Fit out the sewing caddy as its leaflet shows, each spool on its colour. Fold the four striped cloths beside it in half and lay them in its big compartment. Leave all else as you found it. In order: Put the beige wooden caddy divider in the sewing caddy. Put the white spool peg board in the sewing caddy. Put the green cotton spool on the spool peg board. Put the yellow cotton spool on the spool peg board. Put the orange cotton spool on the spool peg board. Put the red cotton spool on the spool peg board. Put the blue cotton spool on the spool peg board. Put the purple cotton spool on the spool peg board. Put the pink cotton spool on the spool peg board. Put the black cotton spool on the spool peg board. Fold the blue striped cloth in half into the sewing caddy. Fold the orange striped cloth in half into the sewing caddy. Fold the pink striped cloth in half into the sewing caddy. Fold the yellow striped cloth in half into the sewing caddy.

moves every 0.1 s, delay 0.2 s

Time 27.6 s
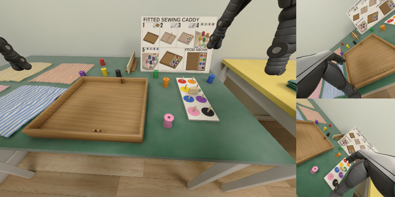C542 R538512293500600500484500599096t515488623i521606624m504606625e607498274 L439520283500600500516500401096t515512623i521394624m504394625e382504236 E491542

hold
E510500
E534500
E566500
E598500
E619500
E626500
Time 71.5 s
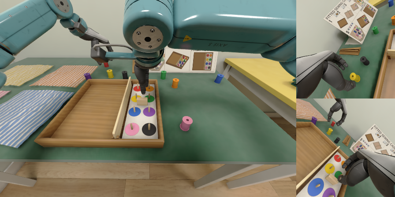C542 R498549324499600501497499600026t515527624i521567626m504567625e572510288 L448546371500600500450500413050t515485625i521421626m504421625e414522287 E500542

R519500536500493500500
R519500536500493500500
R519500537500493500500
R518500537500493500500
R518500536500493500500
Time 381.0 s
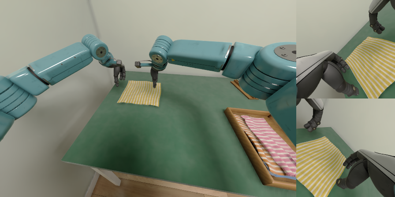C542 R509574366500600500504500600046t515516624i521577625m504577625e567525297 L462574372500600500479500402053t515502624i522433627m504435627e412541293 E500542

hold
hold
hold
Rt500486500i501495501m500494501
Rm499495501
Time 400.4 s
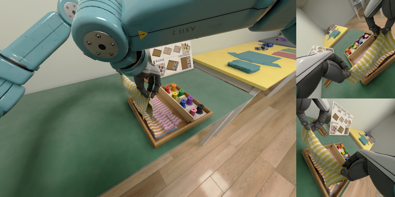C542 R500553313500600500567500574000t516546622i521560626m504558626e554495283 L471552351500600500412500453000t517454621i521441626m504441625e410535291 E500542

B504493471
B502497487
hold
hold
hold
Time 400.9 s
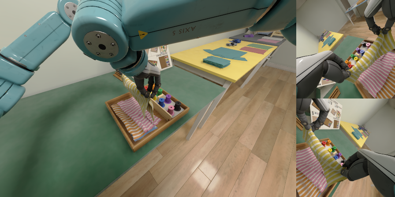C542 R500553313500600500567500575000t516546622i521560626m504558626e554495284 L471552351500600500412499453000t517454621i521441626m504441625e410535292 E500542

hold
hold
hold
hold
hold
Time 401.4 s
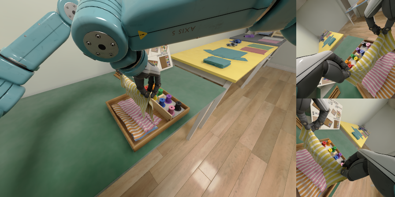C542 R500553314500600500567500574000t516546622i521560626m504558626e554495284 L471552351500600500412500453000t517454621i521441626m504441625e410535292 E500542

hold
hold
hold
hold
hold
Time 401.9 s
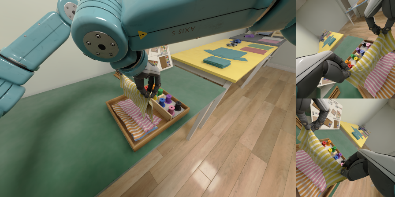C542 R500553314500600500567500574000t516546622i521560626m504558626e554495284 L471552351500600500412500453000t517454621i521441626m504441625e410535292 E500542

hold
hold
hold
hold
hold
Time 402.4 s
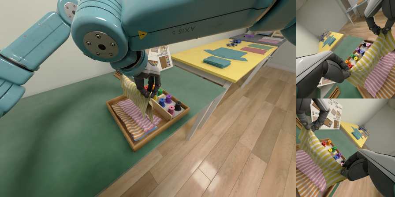C542 R500553314500600500567500574000t516546622i521560626m504558626e554495284 L471552351500600500412500453000t517454621i521441626m504441625e410535292 E500542

hold
hold
hold
hold
hold
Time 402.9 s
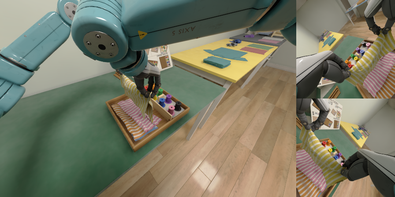C542 R500553314500600500567500574000t516546622i521560626m504558626e554495284 L471552351500600500412500453000t517454621i521441626m504441625e410535292 E500542

hold
hold
hold
hold
hold
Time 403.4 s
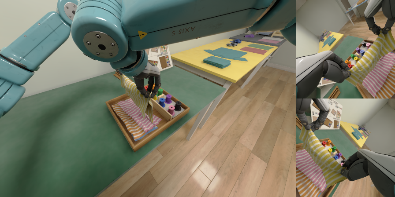C542 R500553314500600500567500574000t516546622i521560626m504558626e554495284 L471552351500600500412500453000t517454621i521441626m504441625e410535292 E500542

hold
hold
hold
R495501496 L495500496
R490502492500501500500 L490501491500501500500
R486503488e488505502 L485502488
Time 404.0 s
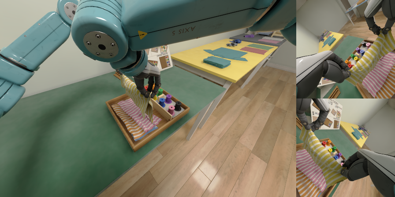C542 R500553313500600500567500574000t516546622i521560626m504558626e554495283 L471552351500600500412500453000t517454621i521441626m504441625e409535291 E500542

R484505486e487510505 L483503486
R485509487e486511505 L484505486
R486511488 L485507488
R488515489 L487510489
R489519491 L489513491
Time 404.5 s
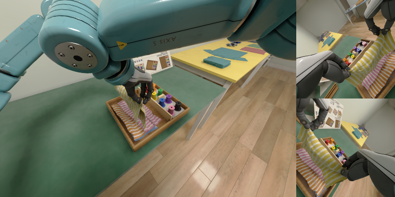C542 R493556307500600500567500574000t516546622i521560626m504558626e546499285 L463554344500600500411500454000t517454621i521441626m504441625e399539286 E500542

R493519494 L493515494
R497517497 L497516497
R502514501 L500518500
R504513503e504510507 L503519503
R506513505e506515510 L505520504
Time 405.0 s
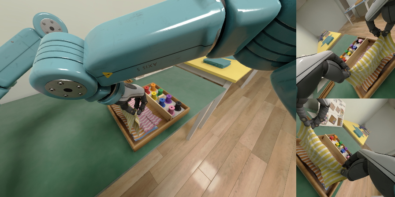C542 R489565304500600500567500574000t516546622i521560626m504558626e542503286 L459561341500600500411500454000t517454621i521441626m504441625e395543283 E500542

R507514505e506514509 L505520504
R507515506e506513508 L506520504
R507515506e507515509 L506518504
R509516506e509519510 L508519506e502503500
R510518507e509517509 L509520507e506507503
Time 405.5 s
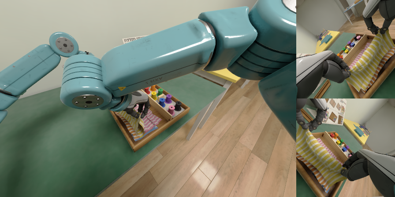C542 R492573306500600500567500574000t516546622i521560626m504558626e546510291 L461571342500600500411500454000t517454621i521441626m504441625e396548283 E500542

R510518508e511519509 L510519508
R510518508e512521509 L511519509
R511517508 L512518509501500499500
R510516508500500499500e506504502 L512517509
R510515507501500499500e503495499 L512516509501500499500
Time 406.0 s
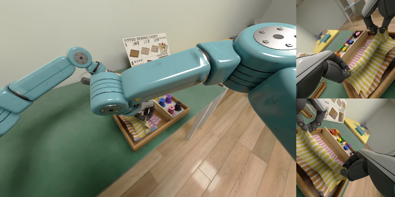C542 R497582310500600500567500574000t516546622i521560626m504558626e551520296 L467582347500600500411500454000t517454621i521441626m504441625e400552286 E500542

R510513507501500499500e503492498 L512515509501500499500
R510512507501500499500e503496499 L511513508
R509511507 L510511508501500499500
R508510506500500499500 L509510507
R507508506500500499500 L508509506501500499500
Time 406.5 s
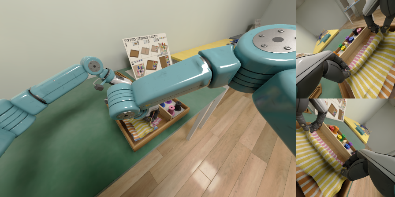C542 R503590314502600502567498574000t516546622i521560626m504558626e553519296 L473590352502600501411502454000t517454621i521441626m504441625e406556288 E500542

R506505505 L506506505
R504504503501500500500 L504503503
R502502502 L503501502
L501501501
hold
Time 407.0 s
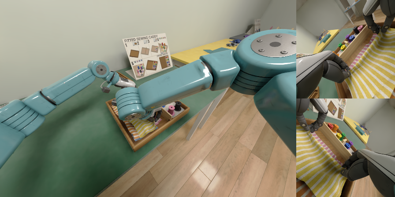C542 R506593317502600502567497574000t516546622i521560626m504558626e555520296 L476593354503600502411503454000t517454621i521441626m504441625e409557289 E500542

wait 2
R501500500t499487503i500500499m500501500 Lt498514503i500499499m500498500
Rt498478503i500506500m500507500 L501500501t497523503i500493499m500492500
R501500501t498471502i500513500m500513500 Lt497529503i500486499m500487500
R501500501t499478500i500517500m500517500 L502499501t499522501i500483500m501484500
R501499501t500486500i500515500m500515500 L502498501t500513500i500486500m500486500
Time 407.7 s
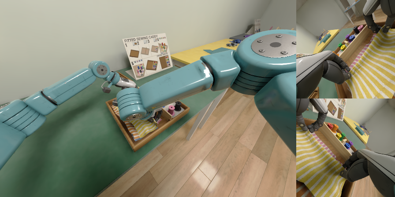C542 R506593317502600502567497574014t515533624i521562625m504562626e555520296 L477593355503600502411503454016t515468624i521438625m504437625e409557290 E500542

R501497501i500509500 L502497501
R501496500 L501496501
R501494500 L500494500
R499491499 L499491499
R498488498499500500500 L498488498499500501500
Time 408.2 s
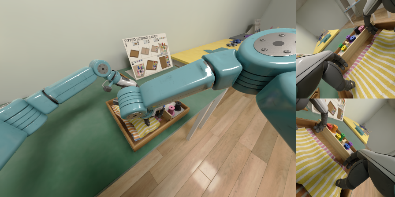C542 R506592317502600502567497574050t515514625i521579626m504579626e556519296 L477592355503600502411503454050t515486624i521421625m504421625e410557290 E500542

R496486497499500501500 L496486497
R495485496499500501500 L495484496499500501500
R490482493499500501500 L490482493
R485479489 L485479489
R481478486 L481478486500500501500
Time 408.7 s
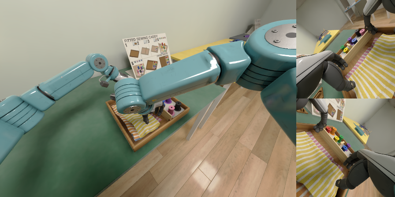C542 R505585316501600501567498574050t515514625i521579626m504579626e555515295 L475585353501600501411502454050t515486624i521421625m504421625e408553290 E500542

R479479484500500501500e486499498 L480478485499500501500
R482481486e487502499 L483482486
R486486490e489500498 L486486489e487491493
R492491494 L492491494
R497497497499500500500
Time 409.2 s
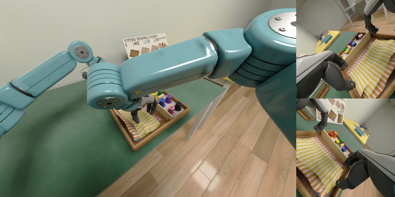C542 R496575309500600501567500574050t515514625i521579626m504579626e549513293 L467575347501600500411501454050t515486624i521421625m504421625e400549286 E500542

hold
hold
hold
hold
R500498500t500498500i500502500m500502500 L500498500t500502500i500497500m500497500
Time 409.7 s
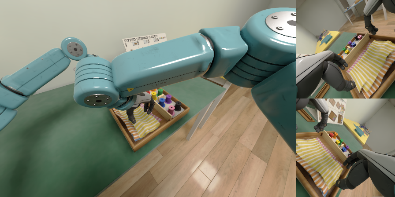C542 R494573308500600500567500574050t515514625i521579626m504579626e548513293 L465573345500600500411500454050t515486624i521421625m504421625e399548285 E500542

R500496500t500493500i500507500m500508500 L499496499t500508500i500492500m500492500
R500493499t500487500i500513500m500513500 L499493499t500513500i500487500m500487500
R499491499t500483500i500516500m500517500 L499491499t501517500i500484500m500483500
R499489499t501482499i500516500m501518500 L500489498t501517500i500482500m501482500
R499488498t501485498i500512499m501515499 L500488497t501515499i500486499m501485500
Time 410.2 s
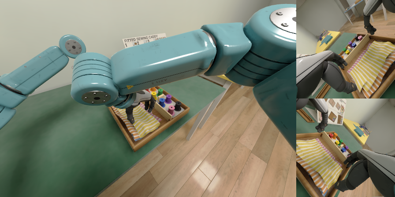C542 R494570307500600500567500574073t515503625i521591626m504591626e548512292 L464570345501600500411501454074t515497624i521409625m504409625e398547285 E500542

R500487498i500508498 L499487497
R500486498t500496499i500504499e501487494 L499486497t500504499m500496500
R499486498m500502500e500484492 L499486497
R499486498e499485492 L499486496
R499486497e500487493 L499486496
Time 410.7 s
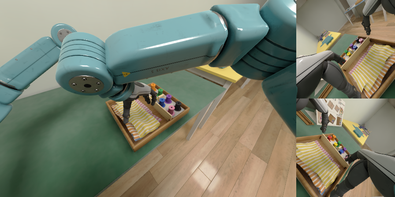C542 R493563306500600500567500574096t515488623i522604625m504606625e548506289 L464563343500600500411500454096t515512623i521394624m504394625e398543285 E500542

R500486497e499485491 L499485496
R500486496e500484490 L499485496
R499486496e500486491 L500486495
R499486496 L500486495
R500487497 L499488495
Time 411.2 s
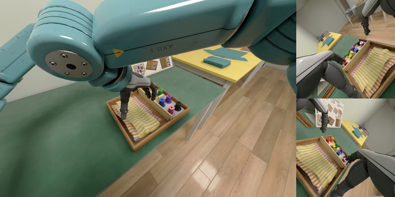C542 R493555304500600500567500574096t515488623i522606624m504607625e548499285 L464555341500600500411500454096t515512623i521394624m504394625e398540285 E500542

R500489498 L499490496
R500491498 L500491497
R500492497e500494495 L500492497
R500494498e500492494 L500494498
Re499495496
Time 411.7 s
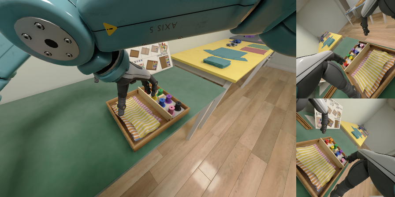C542 R493550303500600500567500574096t515488623i522606624m504607625e548495283 L464550339500600500411500454096t515512623i521394624m504394625e398537285 E500542

hold
hold
hold
hold
hold
